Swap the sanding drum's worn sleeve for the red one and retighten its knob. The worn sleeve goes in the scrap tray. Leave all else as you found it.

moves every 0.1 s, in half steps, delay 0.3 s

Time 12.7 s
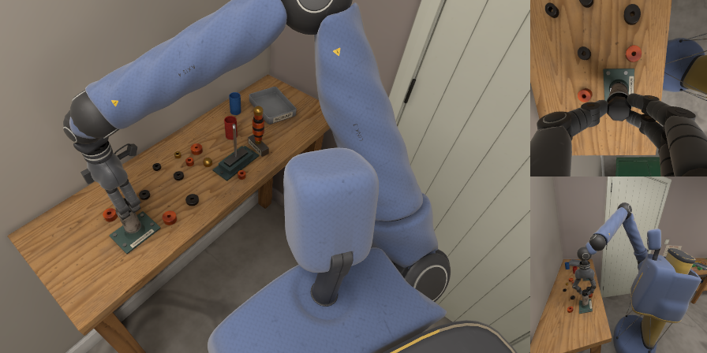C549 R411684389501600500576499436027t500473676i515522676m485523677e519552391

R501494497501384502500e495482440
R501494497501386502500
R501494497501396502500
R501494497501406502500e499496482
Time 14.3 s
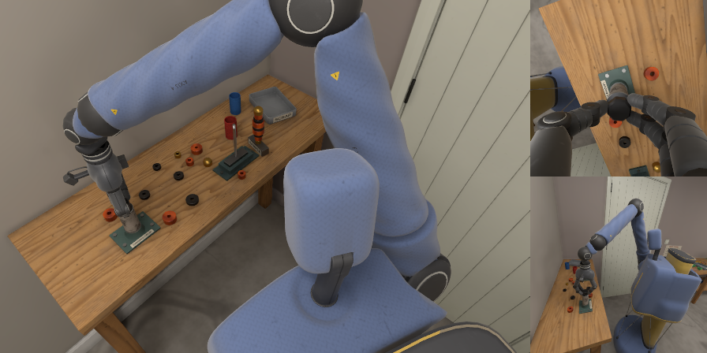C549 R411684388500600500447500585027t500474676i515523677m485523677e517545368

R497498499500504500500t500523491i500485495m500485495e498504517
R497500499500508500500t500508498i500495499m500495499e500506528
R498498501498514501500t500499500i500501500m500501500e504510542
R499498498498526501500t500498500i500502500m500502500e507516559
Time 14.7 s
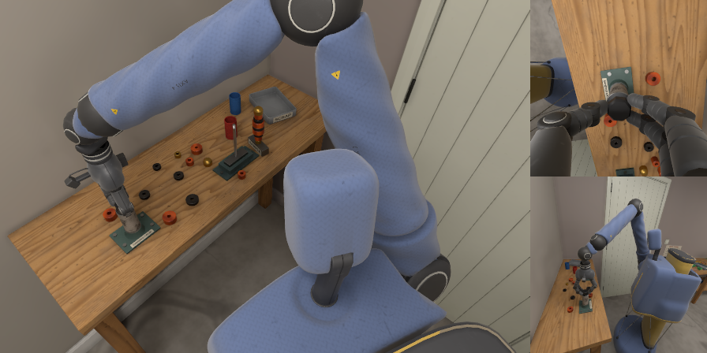C549 R411684388500600500440500580027t500474676i515523677m485523677e517545369

R499498498500556500500t500498500i500504500m500503500e506522573
R499498498500584500500t500497499i500505500m500504500
R501498497500600500500t500496500i500507501m500507501
R501500497500606500500t500496500i500506501
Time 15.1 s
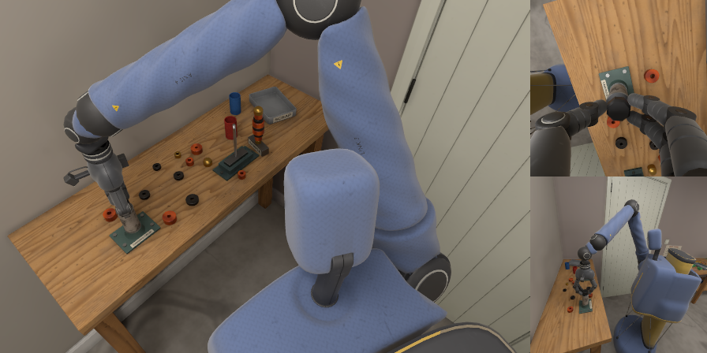C549 R411684388500600500452500588031t500470677i515524677m485524677e518547377

R501498497500608500500t500498500
R501498497500608500500m500502500
R501500497500608500500
R501500497500608500500i500501500m500501500e493530548
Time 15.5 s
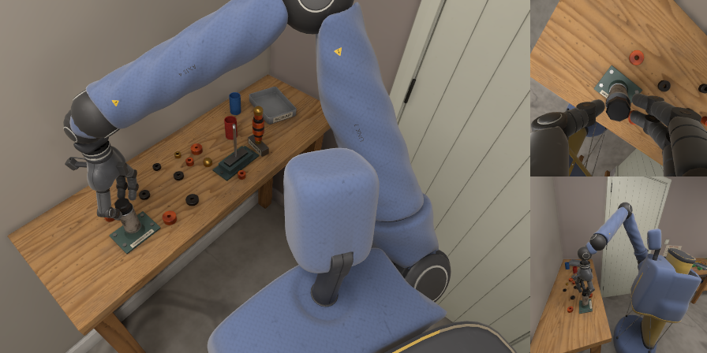C549 R410683389500600500521500598042t500466676i515531678m485531678e519552390

R500498496500608500500
R500498496500608500500
R499498498500608500500e491534545
R499498498500608500500
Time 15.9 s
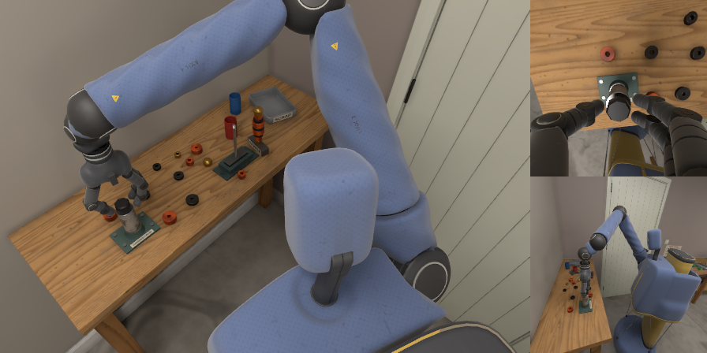C549 R411684389500600500584500554044t500466676i515532678m485532678e519558401

R501498497500608500500e491534540
R501500497500608500500e492532537
R501500497500600500500e493520523
R498498497500592500500
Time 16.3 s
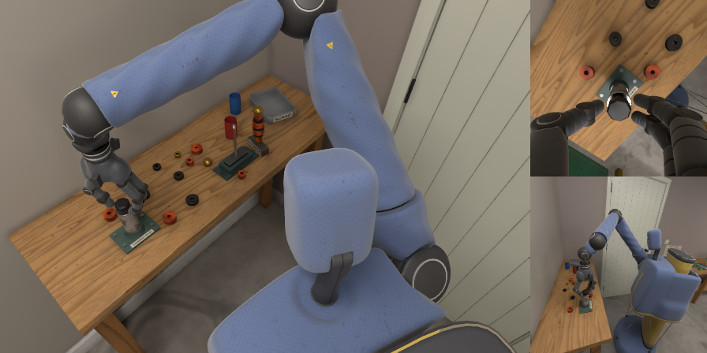C549 R410683389500600500598500479044t500466676i515532678m485532678e517564410

R500498496500590500500e491524524
R501500497500594500500
R500498500500600500500e491532528
R499498498498602501500
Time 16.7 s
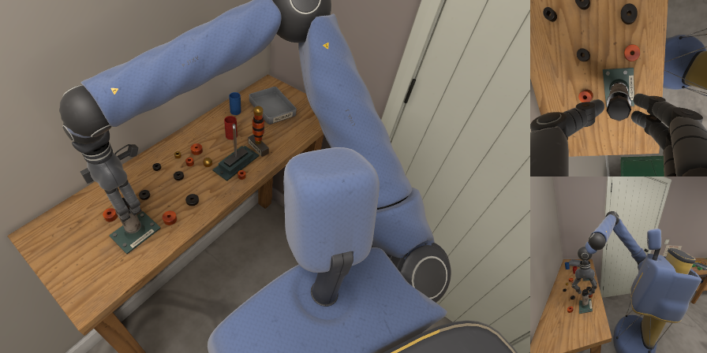C549 R411683388500600500560500420044t500466676i515532678m485532678e516569416

R501498497500602500500e488532528
R501498497500602500500
R498498497500604500500e488532523
R499500498500604500500
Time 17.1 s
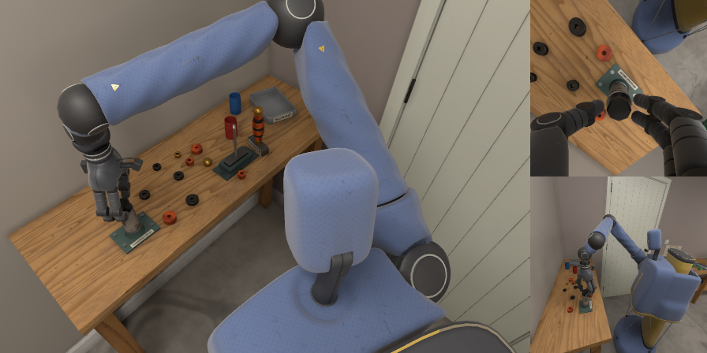C549 R411683388500600500493500400044t500466676i515532678m485532678e515576423

R501500497500602500500e489530520
R501498497498602501500
R500498496498602501500e491526517
R499500498500598500500e498498497
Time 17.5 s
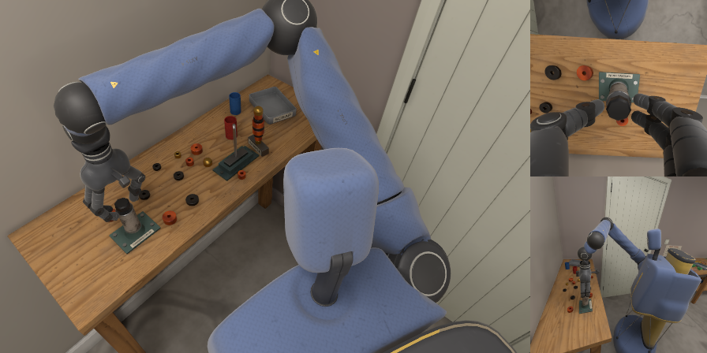C549 R411683389500600501427500432044t500466676i515532678m485532678e512582428

R501498497500594500500e499492494
R501496497500594500500
R499500498498598501500e491526517
R499500498500586500500
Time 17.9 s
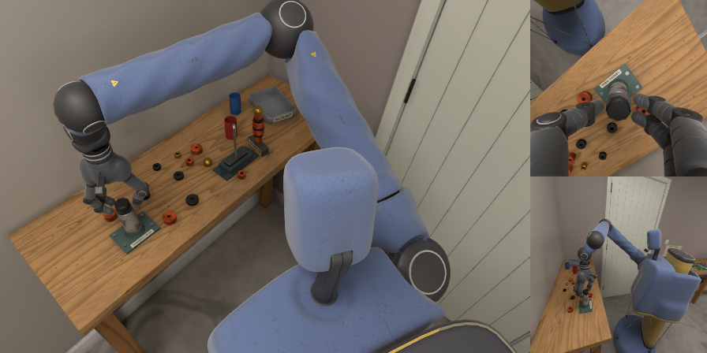C549 R411684389500600500400500497044t500466676i515532678m485532678e511586430

R501498497500548500500
hold
hold
R499498498500500500500
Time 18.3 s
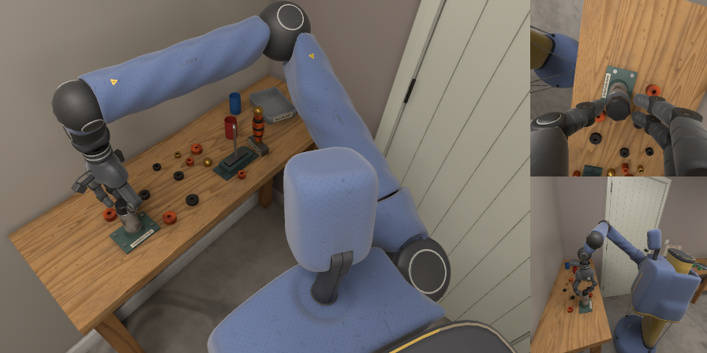C549 R411684389500600500418500557044t500466676i515532678m485532678e510588432

R499498498
hold
R501498497500498500500t500506500i500494500m500494500
R501496497500496500500i500497500m500497500e503490494
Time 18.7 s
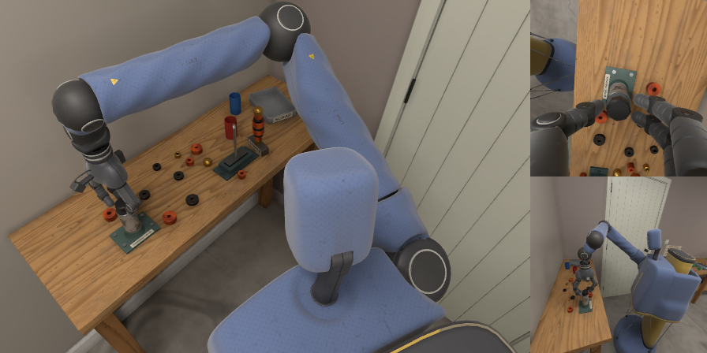C549 R411683389500600500419500559044t500466676i515532678m485532678e510589432

R501496497500494500500t500509498i500493499m500493499e507478484
R501496497500490500500t500499500i500496500m500496500e508474482
R499496498500482500500i500496500e505488492
R500496500500468500500i500497501m500497501e500500500
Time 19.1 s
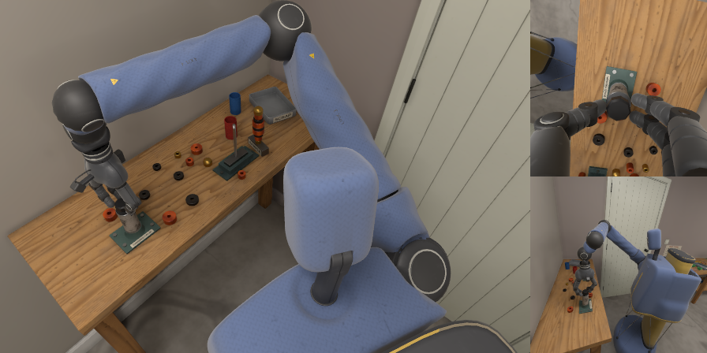C549 R411683388500600500418500557036t500470676i515529678m485529678e510588432

R499498498500450500500i500496500m500496500
R499498498500426500500t500511497i500492498m500493498
R500498496502406499500t500523492i500484494m500485494
R500498496502398499500t500530488i500478491m500480492e508472479
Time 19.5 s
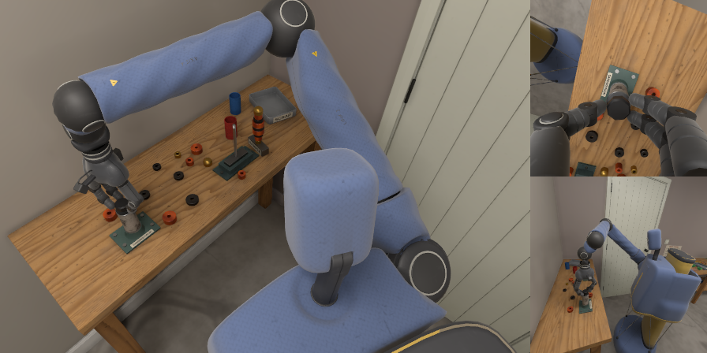C549 R411683389500600500409500541033t500469676i515525678m485525678e512585429

R500496496500398500500m500480492
R500496496500398500500t500529488i500477491m500479492e510470478
R501496497500398500500
R500496496500396500500e509468472
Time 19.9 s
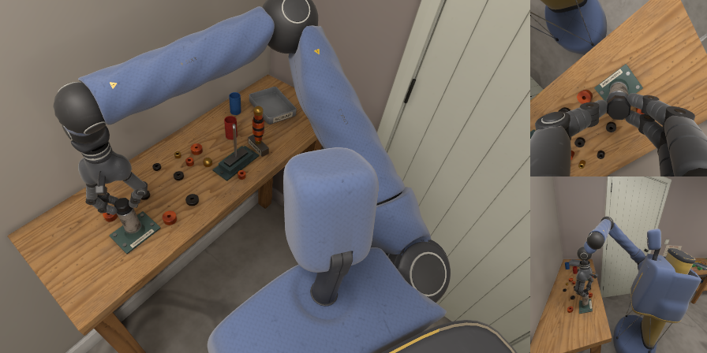C549 R411683389500600500403500477027t500473675i515523677m485522677e513580426

R500496496500394500500
R500496496502394499500
R501496497502394499500e507466465
R501496497500394500500
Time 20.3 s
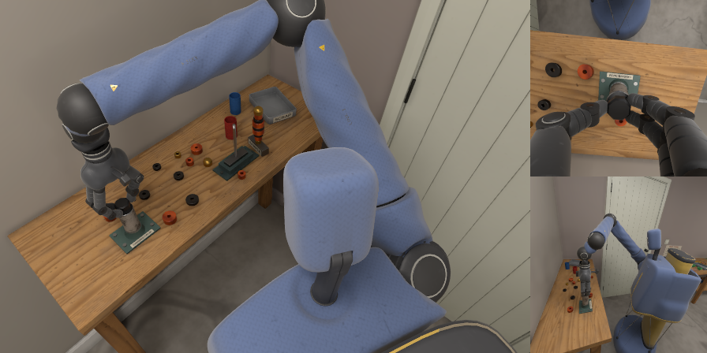C549 R410683389500600500444500417027t500473675i515523677m485521677e515574421

R501496497500392500500e511466463
R501496497500392500500
R501496497501394502500
R501496497501394502500e508468458
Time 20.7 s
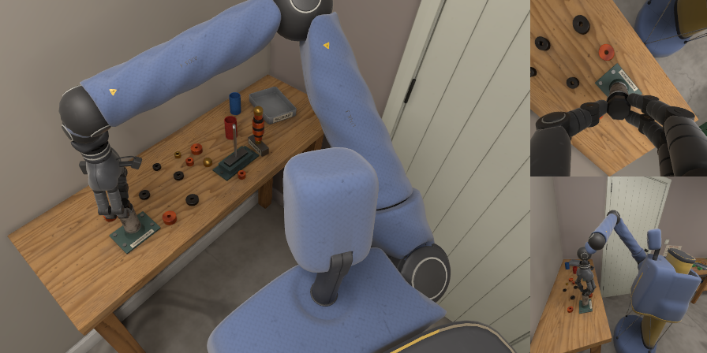C549 R410683388500600500518500402027t500473675i515523677m485521677e516567414

R502496499502394499500
R502494499502392499500
R502494499500390500500
R500494500501388502500e505472449
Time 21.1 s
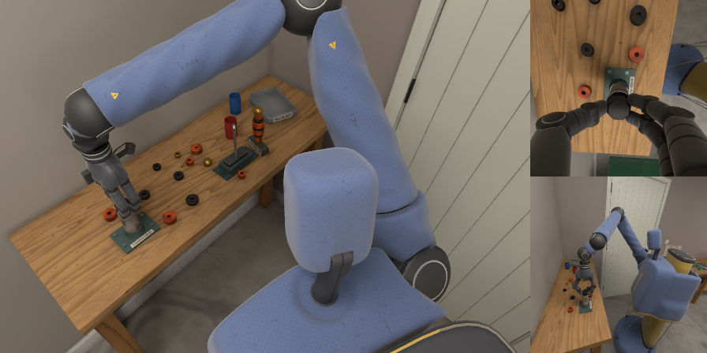C549 R410683388500600500581500442027t500473675i515523677m485521677e518560405

R500494500501388502500
R500494500501388502500
R500492500500388500500e499476443
R500492500500388500500e497476437
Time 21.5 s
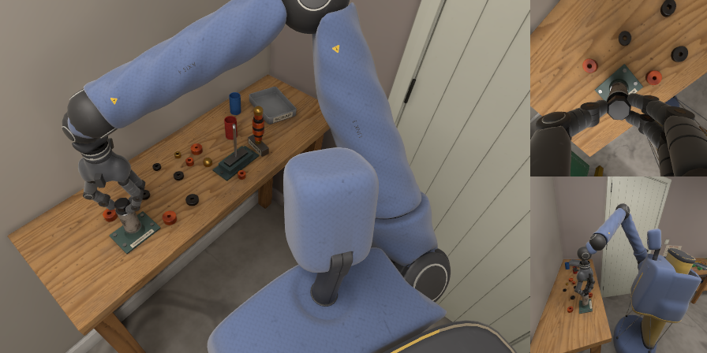C549 R411683388500600500598500518027t500473675i515523677m485522677e519554395

R499492498501388502500e497478439
R499492498501388502500
R497492499501388502500
R497490499500392500500
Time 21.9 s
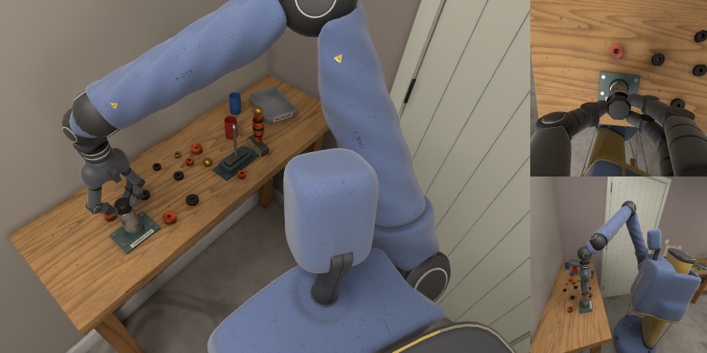C549 R411683388501600500555500583027t500473675i515523677m485522677e519549382

R497490499500400500500
R497490499500408500500e496496474
R499490498501414502500e501500497
R499490498501414502500e502500508
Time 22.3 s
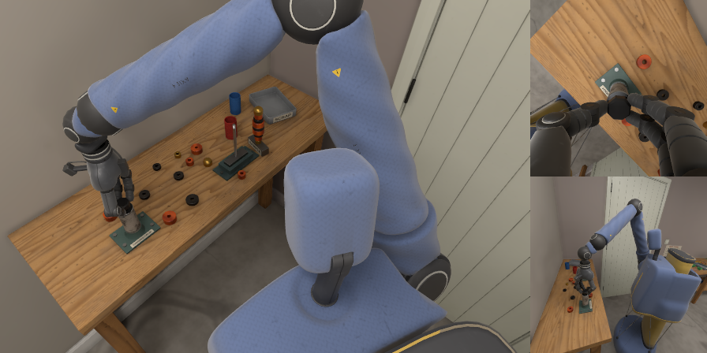C549 R411683388501600500479500598027t500473675i515523678m485522677e517545370

R498490497500420500500e500500507
R498490497500448500500e499502505
hold
hold
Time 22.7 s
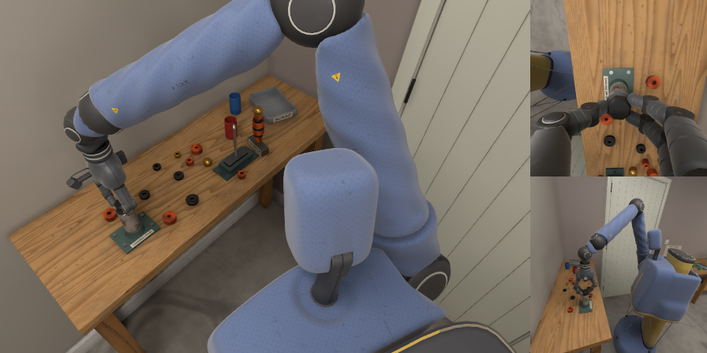C549 R411683389500600500426500567027t500473675i515523678m485522677e517545367

hold
R498494497500504500500t500515495i500488496m500489496
R498500497500508500500t500501500i500499500m500499500e499508526
R498500497500516500500t500499500i500502500m500501500e502510543
R498500497500528500500t500497500i500503500m500502500
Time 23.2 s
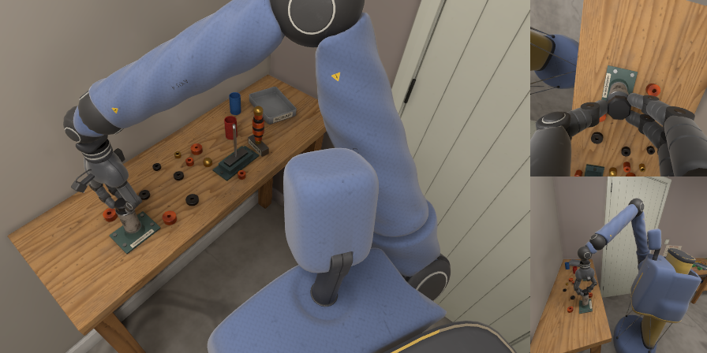C549 R411683389500600500416500554027t500473675i515523678m485522677e517545367

R498500497500558500500t500497500i500504500m500503500
R498500497500590500500t500495500i500508500m500508500
R499500498500606500500t500495500m500509500
R502500499500608500500t500497500m500506500
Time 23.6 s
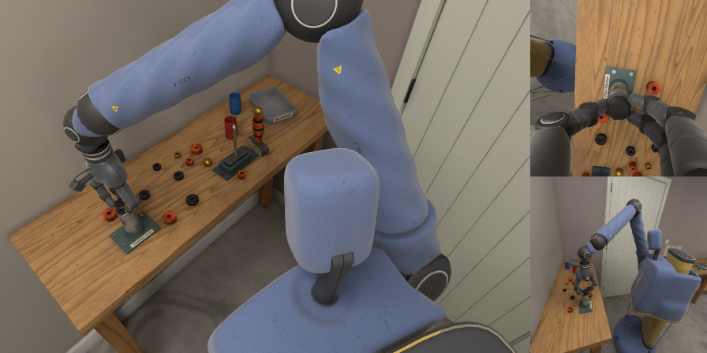C549 R411683389500600500422500563032t500470676i515525678m485524678e518546373

R502498499500608500500t500500501
R501498497500608500500
R501498497500608500500
R501498497500608500500e497526550
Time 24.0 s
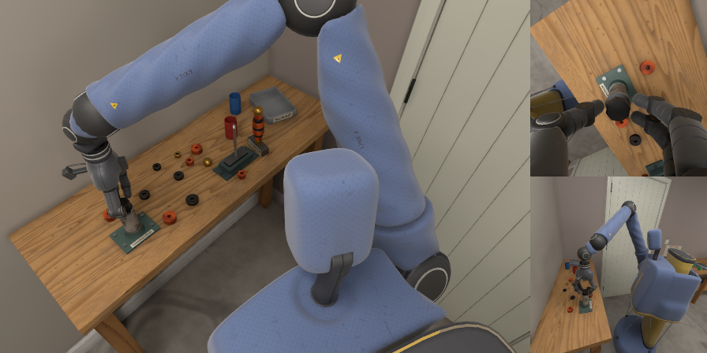C549 R410683389500600500481500598045t500465676i515532678m485532678e519549384

R500498496500608500500
R500498496500608500500
R499498498500608500500
R500500500500608500500e491532545
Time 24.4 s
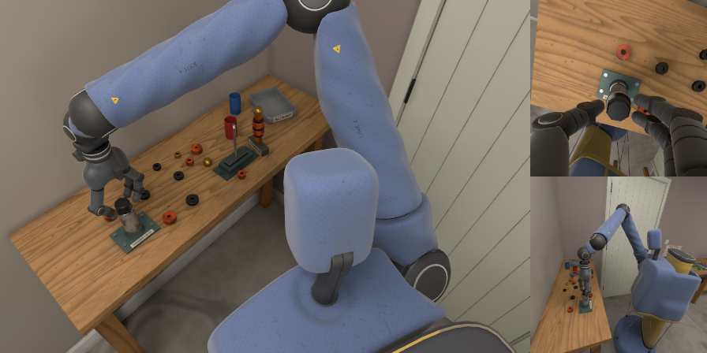C549 R411683389500600500556500583044t500466677i515533678m485532678e519554396

R499500498500608500500
R500498496500608500500
R501498497500608500500
R501500497500606500500e487532533
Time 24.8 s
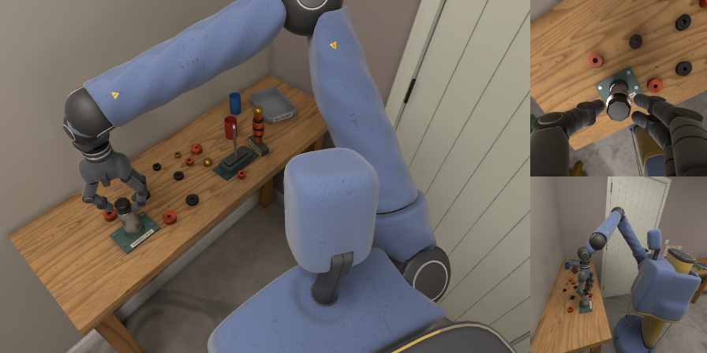C549 R411683389500600499598500519044t500466677i515533678m485532678e518561406

R501500497499600498500e490518515
R500498496502592499500
R500498496500590500500
R499498498500596500500e489532529
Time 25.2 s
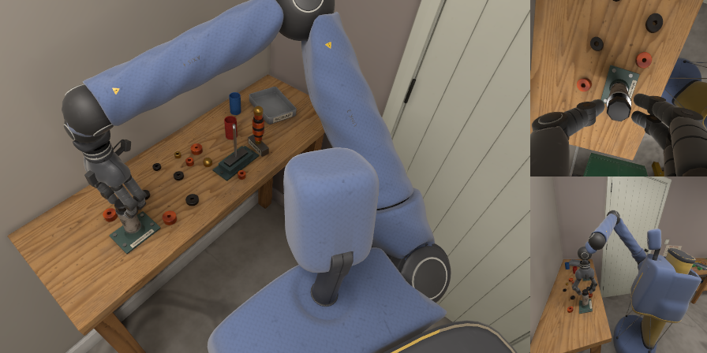C549 R411683389499600500583500445044t500466677i515533678m485532678e517568415

R500498500500602500500
R499498498500602500500
R501498497500602500500e488532528
R501500497500604500500
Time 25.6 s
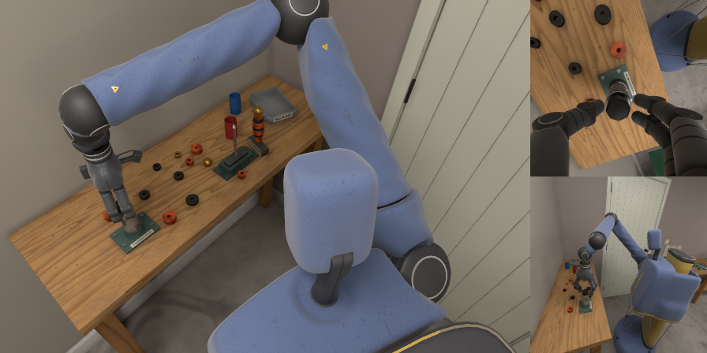C549 R411683388500600500530500405044t500466677i515533678m485532678e516572420

R501500497500604500500e488530523
R499500498500602500500
R499498498498602501500
R501498497498602501500e489530520
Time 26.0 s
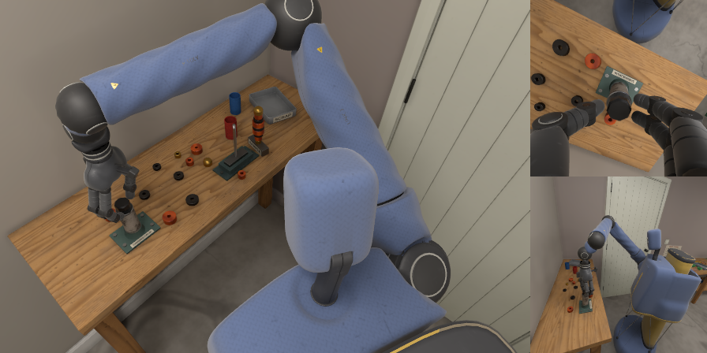C549 R411683388500600500457500410044t500466677i515533678m485532678e513579425

R501498497500602500500e493518511
R501498497500598500500e495508503
R500498496500594500500
R499498498500590500500e501498497
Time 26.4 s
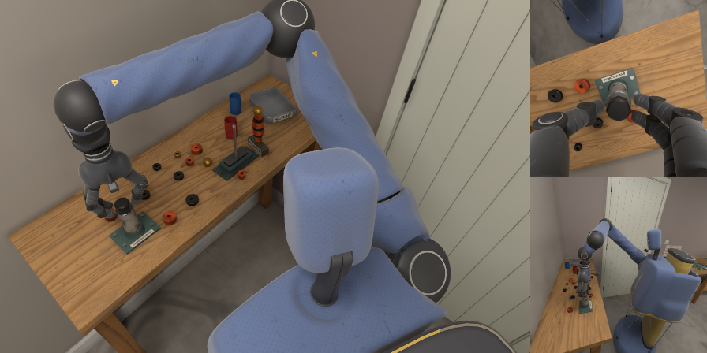C549 R411683389500600500407500462044t500466677i515533678m485532678e512585430

R499498498500590500500e501492495
R501496497500580500500
R501498497498546501500e498510508
R499500498498516501500
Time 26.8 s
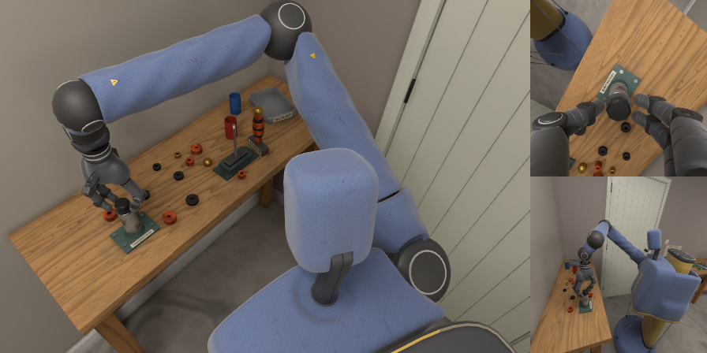C549 R411683389500600500405500530044t500466677i515533678m485532678e511586430

R499498498500502500500
hold
Rt500506499i500495500m500495500
R501498497500496500500i500489500m500489500e503490494
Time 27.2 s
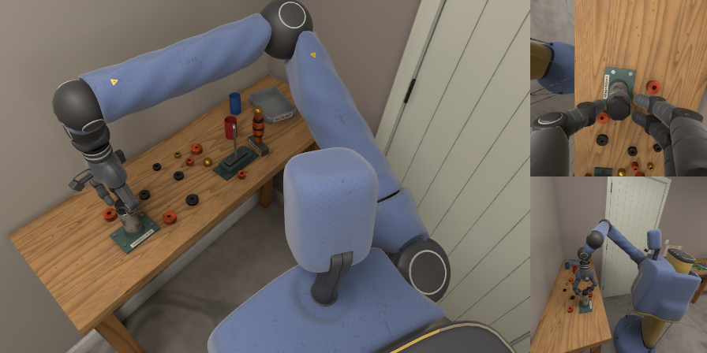C549 R411683389500600500422500563044t500466677i515533678m485532678e511586431

R501496497500494500500e506480487
R501496497501490502500t500499500i500495500m500496500e509476483
R499496498500484500500t500502500
R501496497500470500500t500514496i500492497m500492497e499498498
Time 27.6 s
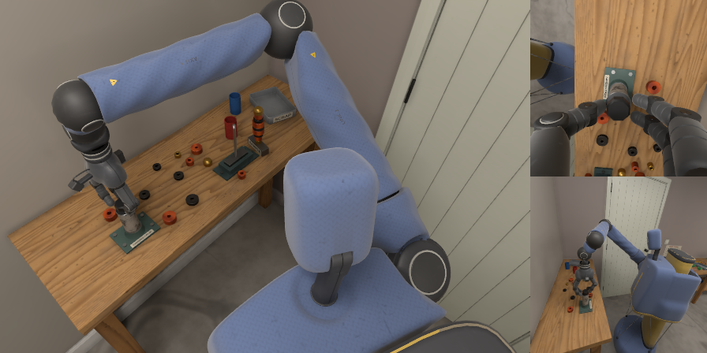C549 R411683388500600500421500562036t500470676i515529678m485528678e511585430

R499498498500452500500t500525491i500483494m500482494
R499498498500426500500t500530487i500478491m500478491
R499496498502406499500
R499496498502398499500t500530487i500478491m500478491e508470474
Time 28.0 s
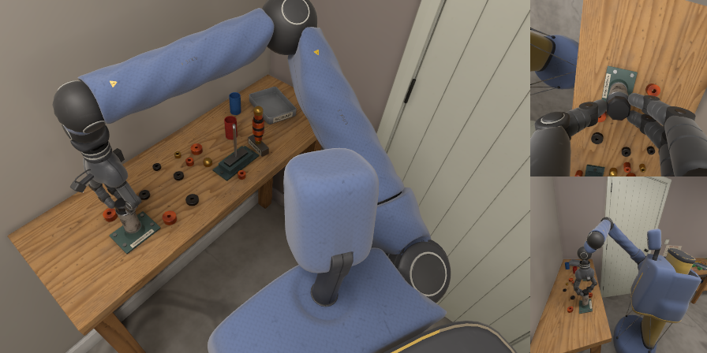C549 R411683388500600500414500551030t500471676i515524678m485524678e512582427

R499496498500396500500i500478492m500478492
R499496498500396500500e512468472
R499496498500396500500
R499496498502396499500e509466467
